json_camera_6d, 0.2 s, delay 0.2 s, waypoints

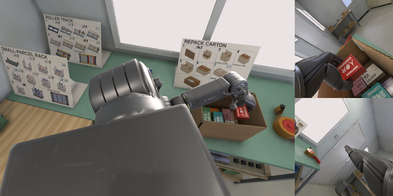R 526 495 242, 46 5 89, 55 -80 -25, 25, tips 47 87 63, 22 121 82, 4 129 85, -15 122 82, -34 104 71. L 431 52 663, 8 51 86, -99 -8 15, 44, tips 12 -10 105, 18 -67 105, 3 -67 105, -11 -67 102, -23 -67 92. Base. Head 75 57. Camera 1575, 0 -55 -83
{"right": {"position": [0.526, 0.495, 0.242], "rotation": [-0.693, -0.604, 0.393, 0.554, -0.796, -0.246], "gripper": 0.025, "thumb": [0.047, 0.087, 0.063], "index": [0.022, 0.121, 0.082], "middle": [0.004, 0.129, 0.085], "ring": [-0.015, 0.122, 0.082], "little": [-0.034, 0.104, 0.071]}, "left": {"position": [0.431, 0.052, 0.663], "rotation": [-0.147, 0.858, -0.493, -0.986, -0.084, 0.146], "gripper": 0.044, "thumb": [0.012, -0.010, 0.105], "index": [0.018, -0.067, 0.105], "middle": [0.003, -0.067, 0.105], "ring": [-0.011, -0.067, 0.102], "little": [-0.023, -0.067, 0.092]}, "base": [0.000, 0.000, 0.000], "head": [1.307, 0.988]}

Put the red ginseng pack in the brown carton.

{"right": {"position": [0.526, 0.495, 0.243], "rotation": [-0.694, -0.604, 0.393, 0.553, -0.796, -0.246], "gripper": 0.025, "thumb": [0.047, 0.087, 0.063], "index": [0.022, 0.120, 0.082], "middle": [0.004, 0.129, 0.085], "ring": [-0.015, 0.121, 0.082], "little": [-0.034, 0.104, 0.071]}, "left": {"position": [0.441, 0.104, 0.743], "rotation": [-0.153, 0.827, -0.541, -0.986, -0.167, 0.023], "gripper": 0.029, "thumb": [0.013, -0.034, 0.100], "index": [0.018, -0.053, 0.103], "middle": [0.003, -0.060, 0.104], "ring": [-0.010, -0.065, 0.102], "little": [-0.023, -0.068, 0.092]}, "base": [0.000, 0.001, 0.000], "head": [1.306, 0.988]}
